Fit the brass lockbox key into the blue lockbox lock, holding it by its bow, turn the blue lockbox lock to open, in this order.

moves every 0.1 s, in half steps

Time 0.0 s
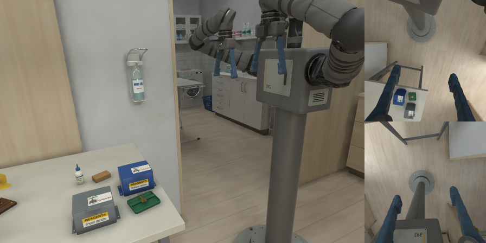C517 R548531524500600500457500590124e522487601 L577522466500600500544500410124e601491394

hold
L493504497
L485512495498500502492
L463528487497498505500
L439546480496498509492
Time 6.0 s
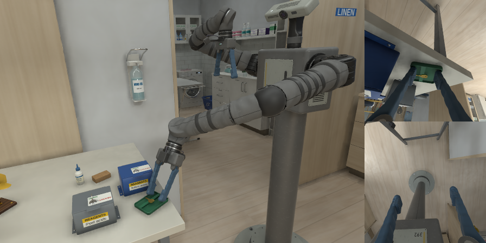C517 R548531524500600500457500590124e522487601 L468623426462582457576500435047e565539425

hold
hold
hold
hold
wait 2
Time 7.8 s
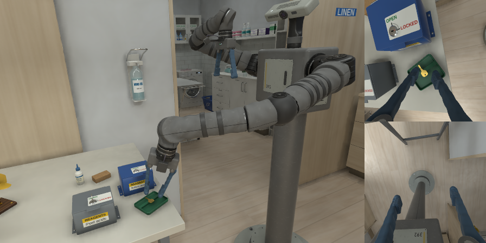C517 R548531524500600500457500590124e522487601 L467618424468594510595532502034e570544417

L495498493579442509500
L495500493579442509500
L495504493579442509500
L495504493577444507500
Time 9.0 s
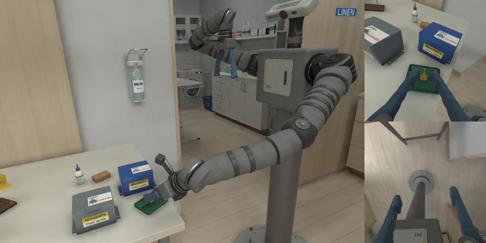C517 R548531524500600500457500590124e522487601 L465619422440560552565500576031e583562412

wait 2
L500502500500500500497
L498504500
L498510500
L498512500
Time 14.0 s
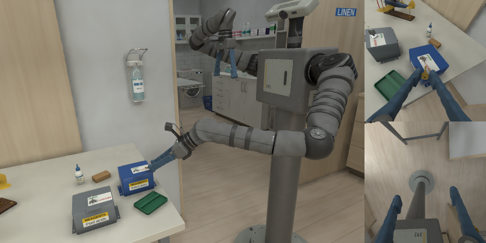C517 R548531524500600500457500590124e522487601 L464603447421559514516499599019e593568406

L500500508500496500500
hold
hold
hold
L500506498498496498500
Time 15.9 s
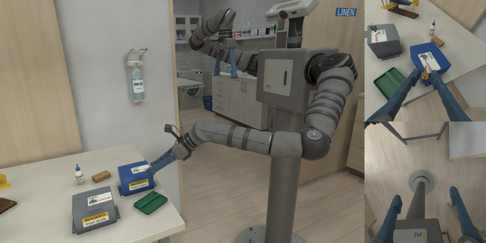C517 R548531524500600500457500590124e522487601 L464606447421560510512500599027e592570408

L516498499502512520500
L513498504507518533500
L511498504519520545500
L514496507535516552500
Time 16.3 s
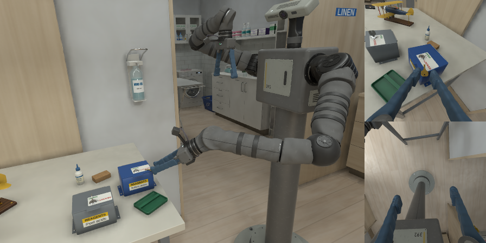C517 R548531524500600500457500590124e522487601 L466606447414548518520499598024e600575406

L514494507556504556500
L514494509574492555497
L512496508585478548500
L511498504589468539500
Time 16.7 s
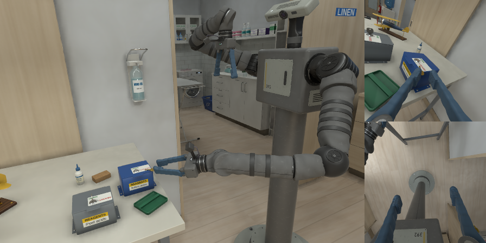C517 R548531524500600500457500590124e522487601 L468605449405513528523471593021e611588412

L511500502592462533500
L510504498593458526497
L505506497594454520500
L503510495589454515500
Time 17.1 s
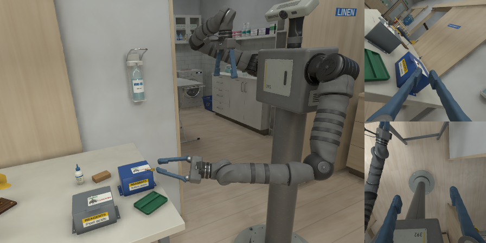C517 R548531524500600500457500590124e522487601 L469604450401488508514431571018e617606438

L503512495565464508500e502542665
L503510495537478503500e499518588
L502506498516490501500e500504522
Le499498486
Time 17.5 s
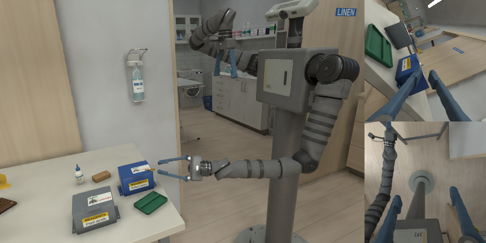C517 R548531524500600500457500590124e522487601 L470606449402486489507414551018e617611456

Le498494468
Le497490456
L500502498504498501500e495490456
L498502498529486500500e492500512
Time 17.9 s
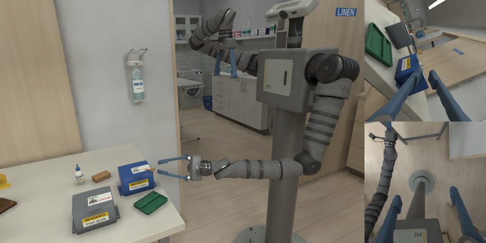C517 R548531524500600500457500590124e522487601 L470605450402485488507414550018e617609451

L497504496553474502500
L496504499565468499500
L497508496561470498500
L497508496555474497500
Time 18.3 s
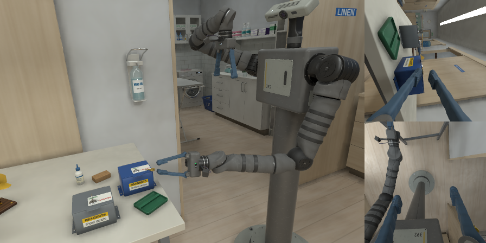C517 R548531524500600500457500590124e522487601 L469606449405492471502402522018e615610465

L499506496547478499500e482494575
L500504500533486500500e486494544
L500502500518492498500
hold
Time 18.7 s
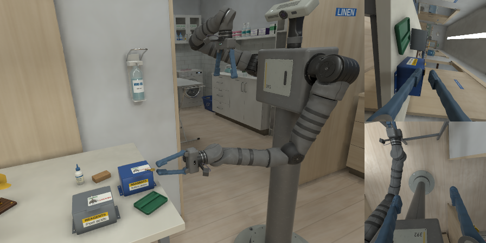C517 R548531524500600500457500590124e522487601 L469607449408499461500400501018e612610474

hold
hold
hold
L498500500
L493502504e492498491
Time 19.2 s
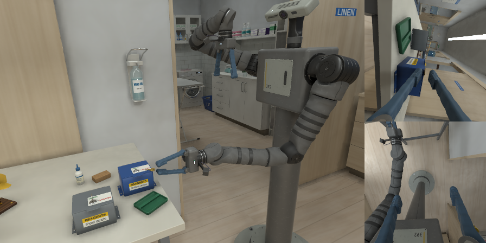C517 R548531524500600500457500590124e522487601 L469607449408500460500400500018e612610474

L489502504e489496486
L486500501e486496480
L487500496e486496480
L487500494e487496484
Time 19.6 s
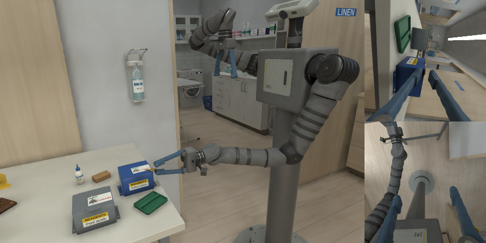C517 R548531524500600500457500590124e522487601 L467607449408500460500400500018e610609472

L489502496e487496488
L489500496
L491500496
L493500495
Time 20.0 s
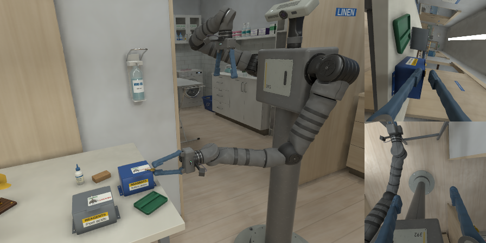C517 R548531524500600500457500590124e522487601 L465607448408500460500400500018e608608470

L493500497
L493500497
L500500500
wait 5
L500500500500500500483
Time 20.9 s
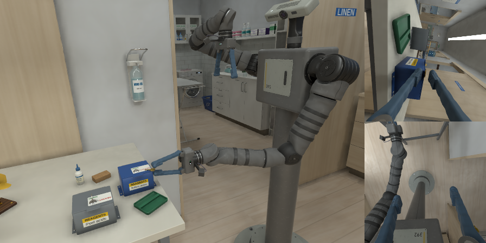C517 R548531524500600500457500590124e522487601 L465607448408500460500400500018e608608470

hold
hold
hold
hold
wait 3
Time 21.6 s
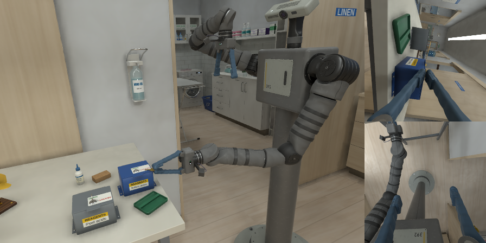C517 R548531524500600500457500590124e522487601 L465607448408500460500400500001e608608470

L502488502
L502476502500502498500
L502468500491508487500
L500466498483516475500
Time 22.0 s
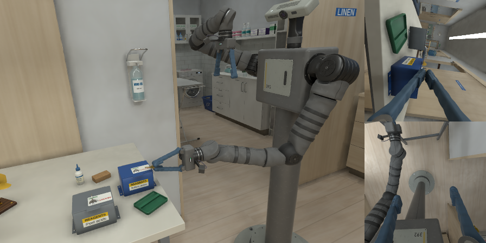C517 R548531524500600500457500590124e522487601 L465603448408503462496400502001e608608470

L498466498474524462500
L497466505468532453500
L495468507465536446500
L491474508461542438500
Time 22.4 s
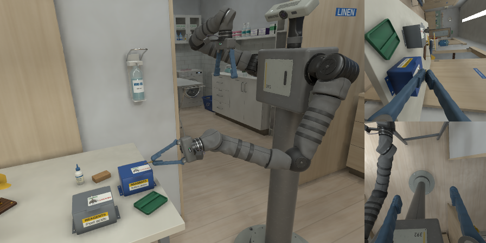C517 R548531524500600500457500590124e522487601 L464597448405520474474406522001e606606452

L485478505456546431500
L478484502453548426500
L471490500452550424500
L465494497452548424500
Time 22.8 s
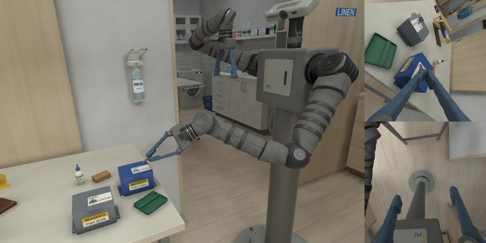C517 R549531524500600500457500590124e522487601 L460595448415551488451432554001e593591432

L460498496452548424500
L458500496453548426500
L458500496455546427500
L460498496458542433500
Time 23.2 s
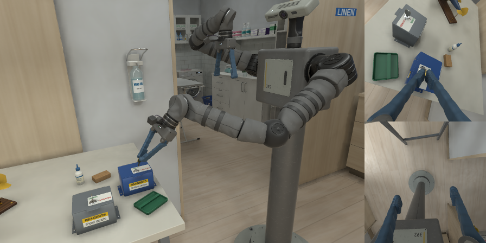C517 R548531524500600500457500590124e522487601 L453596447439579490449471581001e573569432

L465498497462538440500
L475498497470530453500
L485498497477520468500
L493498497486510482500
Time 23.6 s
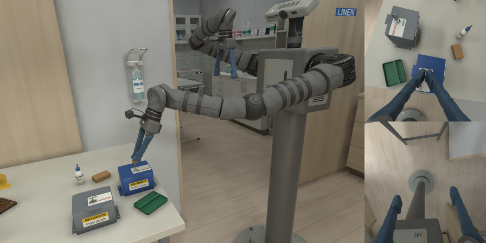C517 R548531524500600500457500590124e522487601 L449596447458590485459496591001e558548445

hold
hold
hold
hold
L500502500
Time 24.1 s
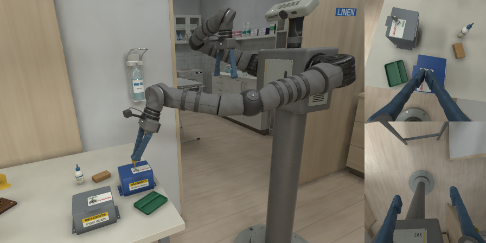C517 R548531524500600500457500590124e522487601 L449595447461590483460500592001e557545448

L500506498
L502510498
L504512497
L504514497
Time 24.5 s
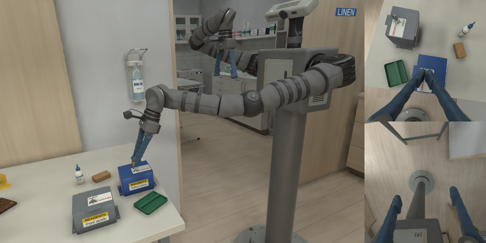C517 R548531524500600500457500590124e522487601 L449597446461590483460500592001e557546448

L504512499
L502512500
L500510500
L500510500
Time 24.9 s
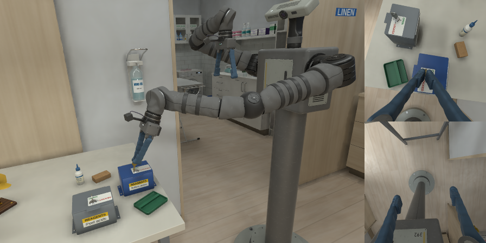C517 R548531524500600500457500590124e522487601 L449599446461590483460500592001e558547448

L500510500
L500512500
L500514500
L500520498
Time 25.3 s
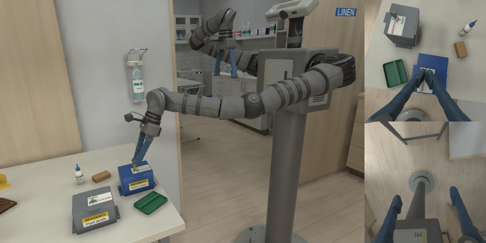C517 R549531524500600500457500590124e522487601 L449599447460590483460500592001e558548448

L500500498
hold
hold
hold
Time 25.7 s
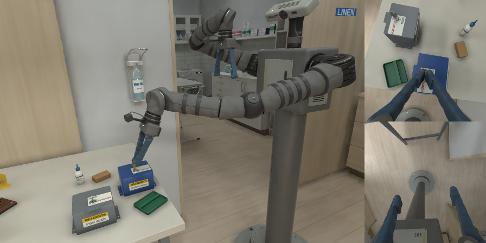C517 R548531524500600500457500590124e522487601 L449599446461590483460500592001e557547448

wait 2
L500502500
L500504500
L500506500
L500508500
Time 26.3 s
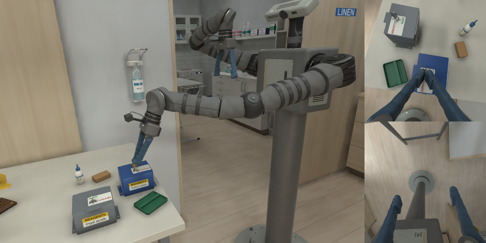C517 R549531524500600500457500590124e522487601 L449599446461590483460500592001e557547448

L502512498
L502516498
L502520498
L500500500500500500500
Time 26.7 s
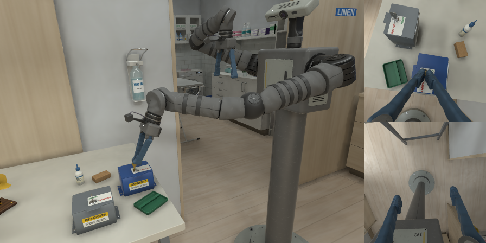C517 R549531524500600500457500590124e522487601 L449599447460590483460500592001e558548448

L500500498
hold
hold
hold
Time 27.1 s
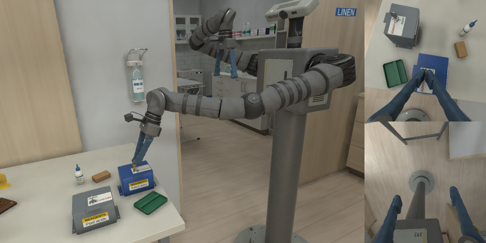C517 R549531524500600500457500590124e522487601 L449599446460590483460500592001e558548448

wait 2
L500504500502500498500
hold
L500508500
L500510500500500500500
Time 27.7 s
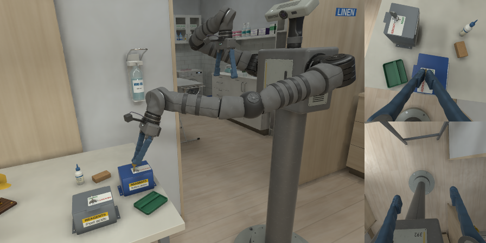C517 R549531524500600500457500590124e522487601 L449599446461590483460500592001e557547448

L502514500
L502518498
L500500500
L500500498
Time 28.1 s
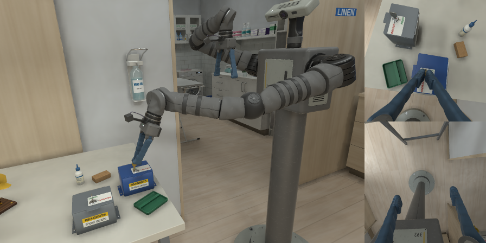C517 R549531524500600500457500590124e522487601 L449599447460590483460500592001e558548448

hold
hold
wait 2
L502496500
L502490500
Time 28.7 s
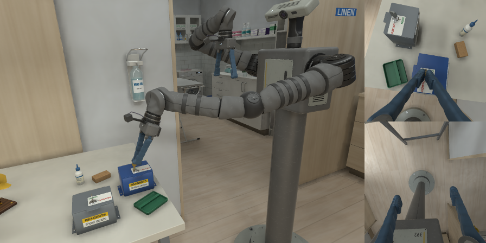C517 R548531524500600500457500590124e522487601 L449599446461590483460500592001e557547448

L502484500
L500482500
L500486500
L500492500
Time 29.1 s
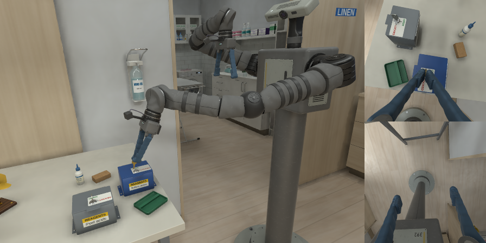C517 R548531524500600500457500590124e522487601 L449597446461590483460500592001e557547447

hold
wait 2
L500502502
L505504503
L507508505
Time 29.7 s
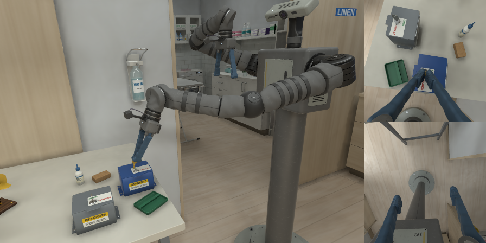C517 R548531524500600500457500590124e522487601 L449596447461590483460500592001e557547447

L509510504
L509510504
L507510503
L502512502
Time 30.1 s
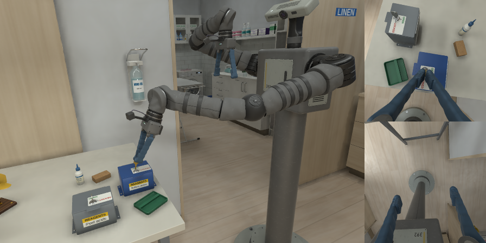C517 R548531524500600500457500590124e522487601 L451598447461590483460500592001e559549446

L500510500
L500508500
L500508500
hold
